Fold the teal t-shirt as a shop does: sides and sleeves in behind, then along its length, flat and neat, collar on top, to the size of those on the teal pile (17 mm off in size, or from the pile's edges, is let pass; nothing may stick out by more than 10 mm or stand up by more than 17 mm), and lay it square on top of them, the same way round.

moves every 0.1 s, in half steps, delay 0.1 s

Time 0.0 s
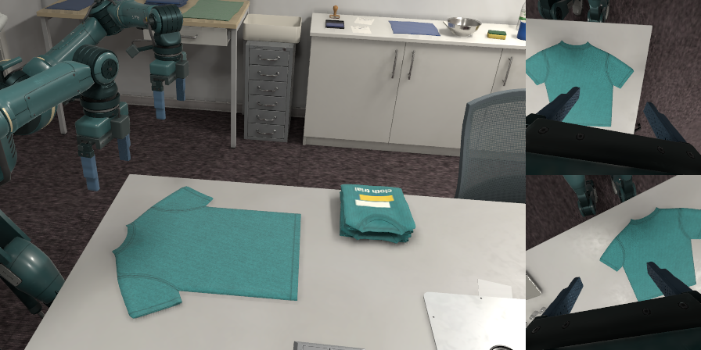C531 R432633470500600500526500597110e389590410 L449635552499600500525500597110e400593608

hold
B505500504
B517499513
B533497524
B545497532
B551497537
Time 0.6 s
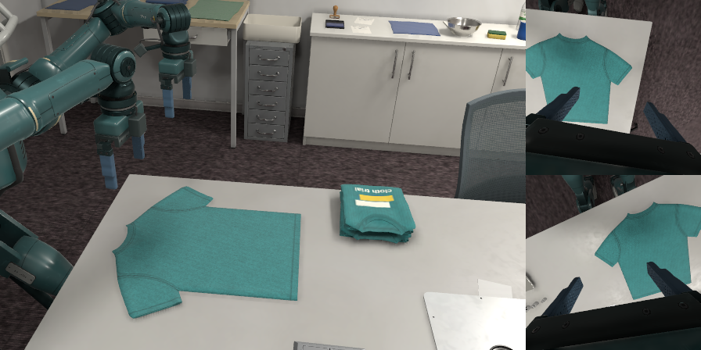C531 R446633473500600500520500598110e407590410 L457635556499600500519500598110e405593609

B551497537
B545497533
B532498523
B516499512
hold
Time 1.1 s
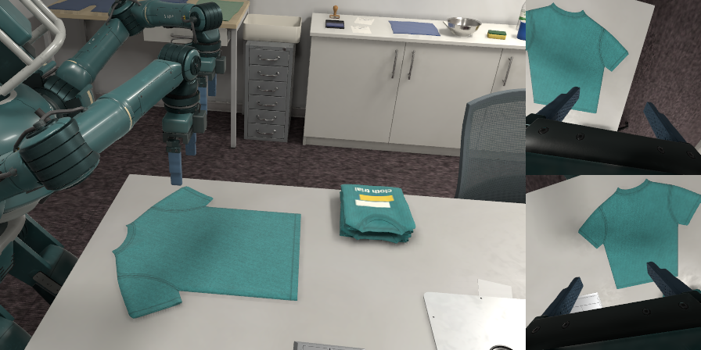C531 R468633479499600500509500600110e436590413 L471635563499600500509500600110e413593609

hold
hold
hold
hold
hold
R493516492500500500494 L517508490500500496500
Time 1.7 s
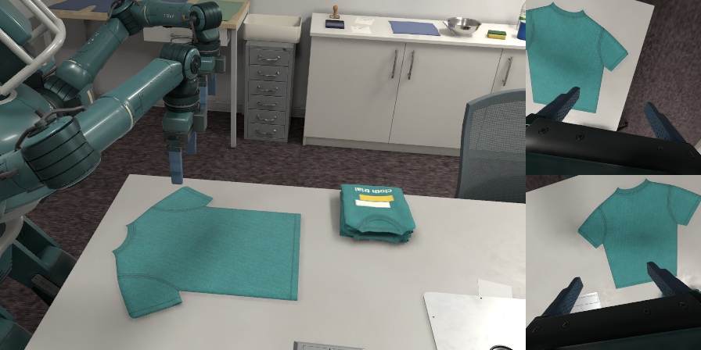C531 R467633479500600500509500600110e435590413 L470635563499600500509500600110e413593610

R487532485500500500489 L538516481500500491500
R483544478 L550522474499500487500
R476550474500498500493 L557524470498500485500
R473556472 L566528466497498483500
R472560467500500500495 L572530460498498480500
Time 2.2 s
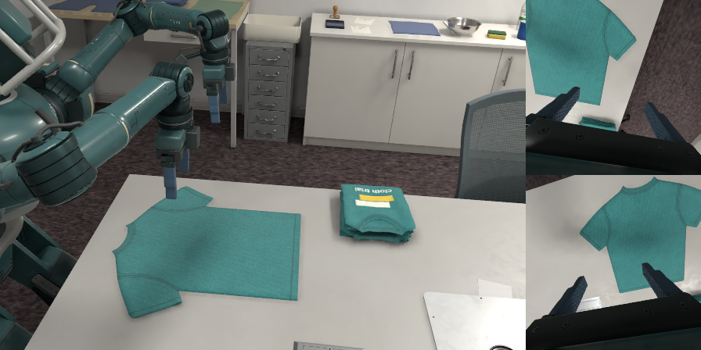C531 R463643474500600500509500600092e434595404 L482640556509600499509500600110e420592605

R472564467 L574530461500500479500
R471564468501498502494e489524460 L576532460499500478500
R470566467 L576532460497500479500
R471562468500498500494 L572530462498500480500
R473558472 L567526465498500480500
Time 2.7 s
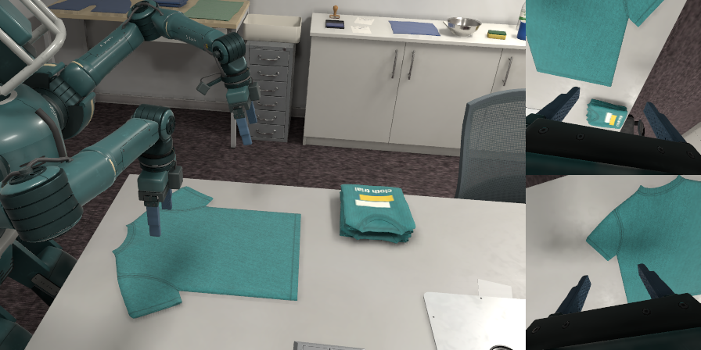C531 R455661465500600500508500600077e432602393 L502649545527596498508500600110e432593595

R476552474500500500495 L562524467499498482500e530502467
R480544477 L552520473498498485500e525500470
R485534481 L541516479498500488500
R491518491 L524508489
R496506497
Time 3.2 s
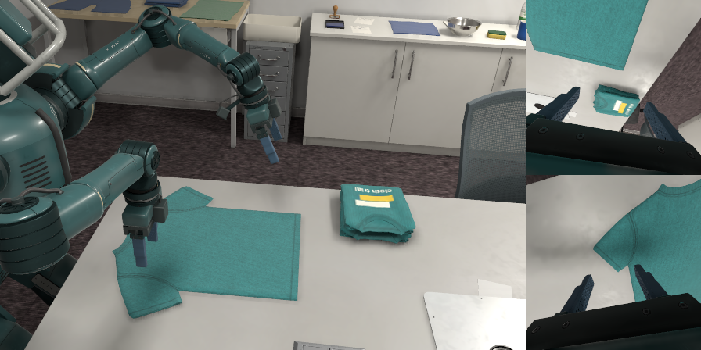C531 R449673459500600500508500600070e430607387 L516655538540592497507500600110e438594589

hold
hold
hold
hold
R499506498500500500496 L503512485500500500493
R498512497500500500493 L504524466501500502485
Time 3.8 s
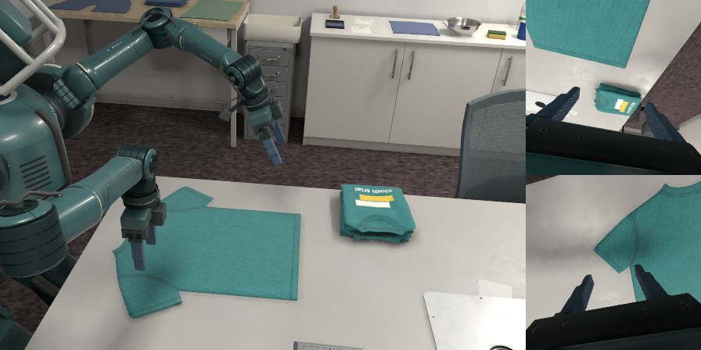C531 R449674459500600500508500600070e430608387 L517655537540591497507500600110e439594588

R497518495 L506532453502500503500
R497520495500500500497 L507534448500500504488
R496522493 L506538442500500504500
R496526493500500500496 L507542434500500504492
R496528493 L508544429500500504500
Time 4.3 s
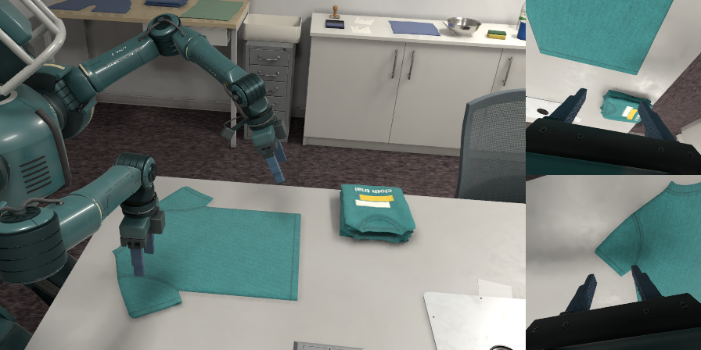C531 R448679457500600500508500600056e430611386 L518664523537593498507500600084e447597575

R496528493500500500497e500508496 L509548426500500504493e533518431
R493528492e498506497 L510552423500500504500
R493530492500500500496 L509552422500500504492
R493532492 L508552420498500505500
R495530491500500500497 L508552420500500504493
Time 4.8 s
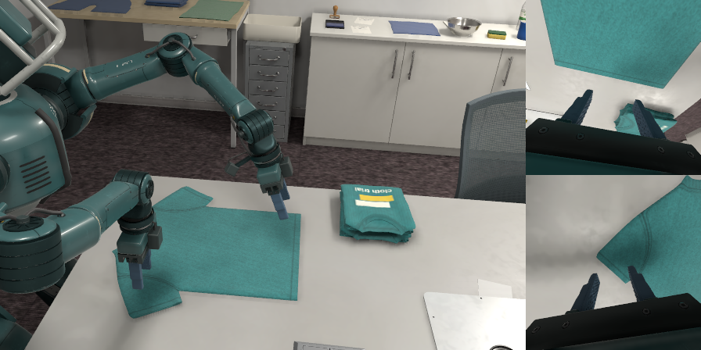C531 R447687455500600500508500600049e429614385 L520678502532595498507500600065e455605555

R495530491 L509552422500500504500
R495528491500500500496 L510548423500500504493
R494526494 L508546429500500504500
R494526494500500500497 L507544434500502504492
R494524494 L508540441
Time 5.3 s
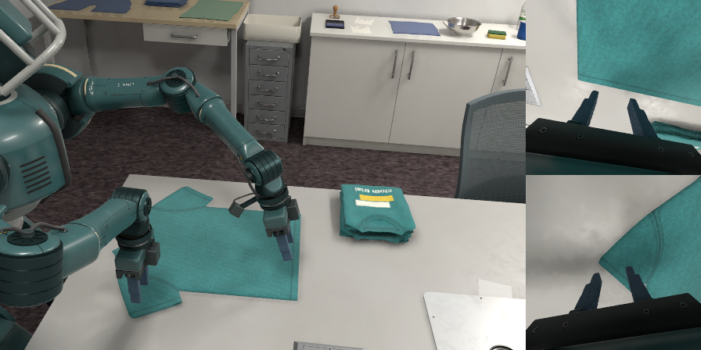C531 R445695453500600500508500600039e429619383 L522692481527596498507500600047e457620533

R497520495500500500497 L508536445499500503493
R498516497 L507528455499500503500
R498514497 L505524463501500502500
R498510497 L503516477
L501506490500500500500
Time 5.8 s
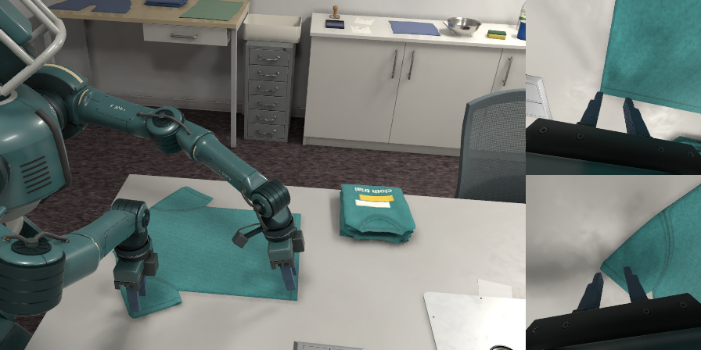C531 R444700452500600500508500600036e429621383 L524700469524597498508500600036e450635512

hold
hold
hold
R501504502 L501504502
R501510502 L501510502499500498500
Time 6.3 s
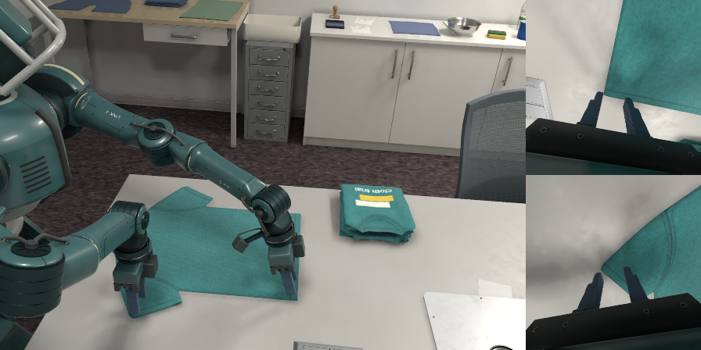C531 R444701452500600500508500600036e429621383 L524701468524597498508500600036e449636511

R501514502 L500514504
R499516503 L500514504501500497500
R499516503 L500514504500500496500
R501516502 L499516503
R501514502 L500512504499500498500
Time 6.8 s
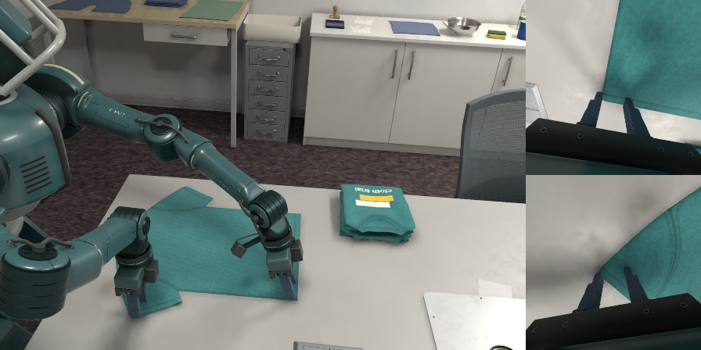C531 R445705452500600500508500600036e430624384 L524705470527596498508500600036e452635516

R500512500 L499512503
R500510500
hold
hold
R499506503500500500494 L501504502500500500495
R500504504500500500490 L502504503500500500490
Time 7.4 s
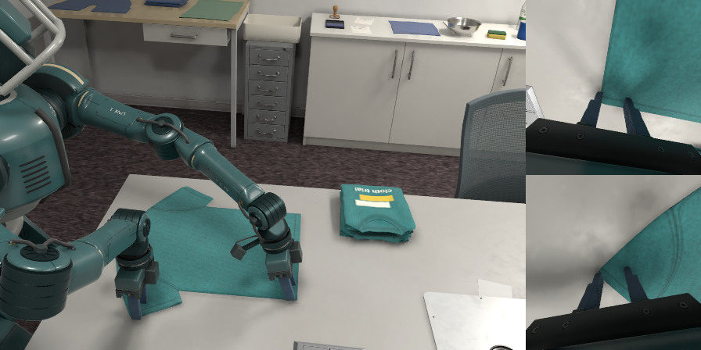C531 R445705453500600499508501600033e431624384 L524706470527596498508500600035e452635517

R500504504 L501504506
R500504504501500502496 L500504504500500500496
R498504505 L500504504
R498504505500500500495 L500504504500500500495
R498504505 L501504506
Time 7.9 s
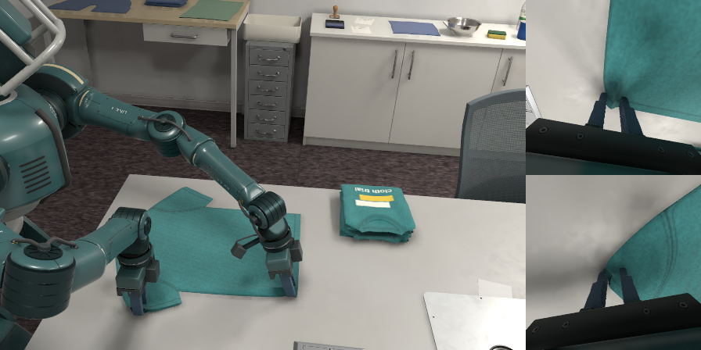C531 R445705454500600500508500600018e431624385 L524706471528596498508500600017e453634519

R500504504500500500495 L500504504500500500496
R501504506 L500504504
R501504506501500502497 L500504504500500500496
R498504505 L500504504
R498504505500500500497 L500504504498500501497
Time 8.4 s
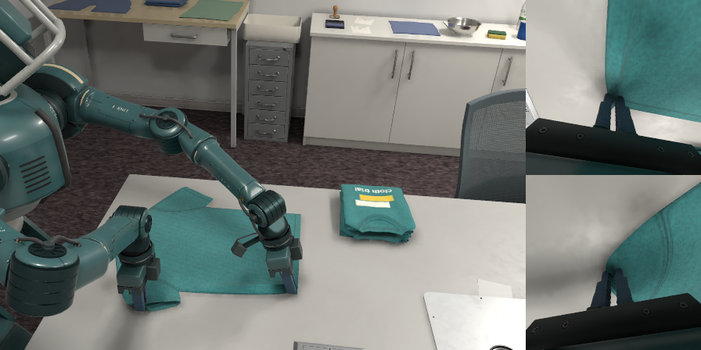C531 R445705455500600500508500600010e432624386 L524706473528596498508500600009e454633521

R498504505 L499504507
R500504504e505498509 L498504505500500500503
Re504498507 L499504503
L500504500501500502497
L500504500
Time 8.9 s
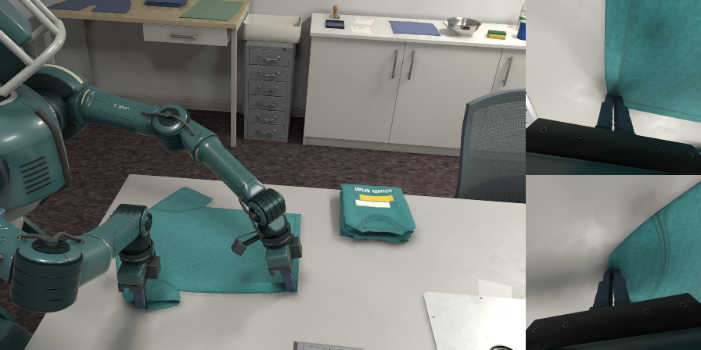C531 R445705456501600500508500600005e433624388 L524706474528596498507500600005e455632522

hold
hold
R498504501
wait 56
R500490500498500501500 L500498500496500500500
R499474503 L500492500494500501500
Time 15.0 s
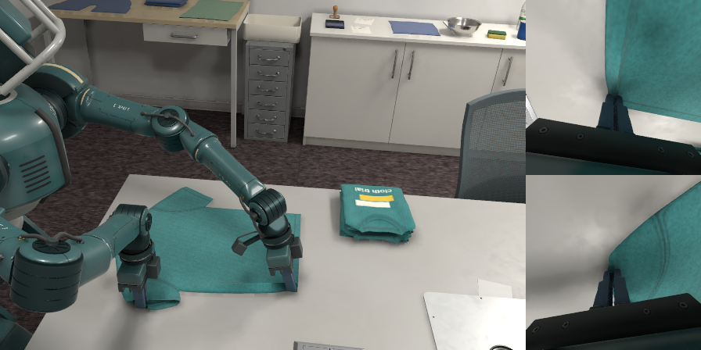C531 R445704456500600499508501600005e433623388 L524706474527596497508501600003e455632523

R499464507497500502500 L501486502492500502500
R500462509496500500500 L499486503492500502500
R502462512496500500500 L499488503491500500500
R502462515494500501500 L502486503489500501500
R501460522494500501500 L501486506490500503500
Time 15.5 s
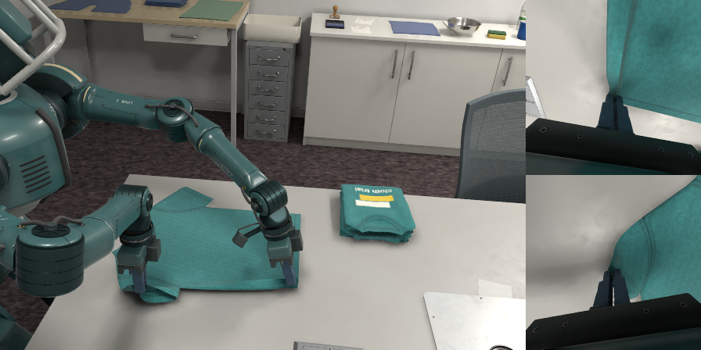C531 R445694459500600495508505600005e435617391 L524702475526596489507509599003e457629530

R501460527494500501500 L500488509490500503500
R502462533493500499500e518470540 L500488509488500502500
R503464537493500499500e519470547 L500486509487500501500
R502466545494500501500e520476553 L500488512488500502500
R505470550494500501500 L501490513488502502500
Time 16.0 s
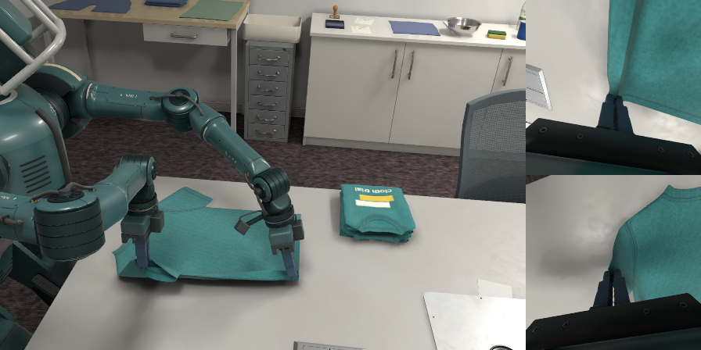C531 R446684469499599489508511599005e440610403 L524699477524595479507520598003e458626538

R505474554494500501500 L502492515488502502500
R504478560494500501500 L502492515486500503500
R505484562493500499500 L502494515486500503500
R506492563493500499500 L501496518487500501500
R505498566495500498500 L501498518487500501500
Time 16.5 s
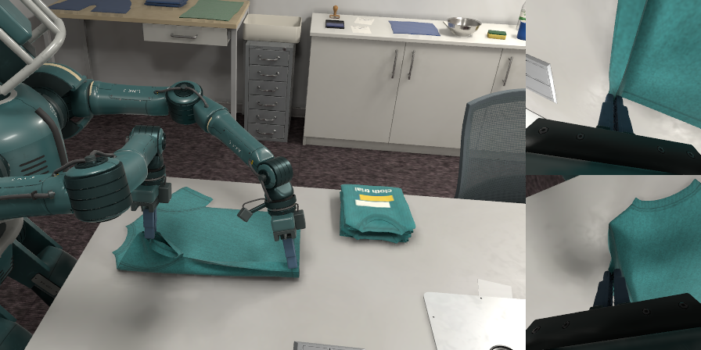C531 R447678486498598483508517598005e445608422 L525697482522592468507532595003e459627549

R505504566493500499495e507502542 L501498518486500503500e499502531
R504510564494500501500e503504579 L501502518486500503500
R505516562493498499500 L503502517488502502500
R505522557493498499500 L501504513488502502500
R503528551494500501500 L501506513487500501500
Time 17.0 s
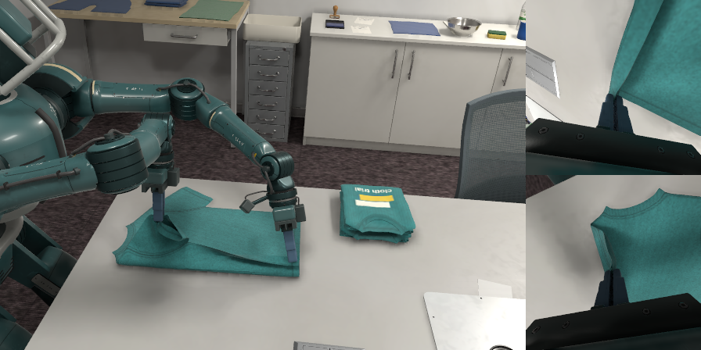C531 R448681503498597476507524597003e446610443 L525697486520588456507543590003e458629557

R503532546496500500500 L500508512487500501500
R503532542495500498500 L502508512488500502500
R503534535495500498500 L500510509489500501500
R502536529495500498500 L500510509489500501500
R502538524496500500500 L501510506489500501500
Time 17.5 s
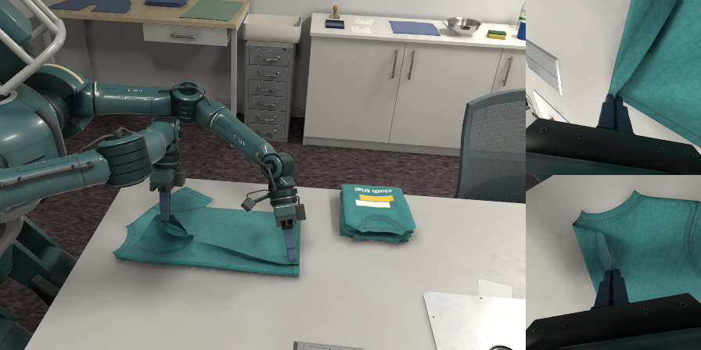C531 R449691513498596471507529595003e444617458 L525699489519583447506553585003e457634562

R502536520496500500500 L501510506489502501500
R502536515496500500500e493532525 L501510502489502501500
R500534509496500500500e499554510 L499510503492500502500
R501532506496500500500e499570503 L500508500492500502500e496508505
R502526503e498566501 L501508502494500501500e496514505
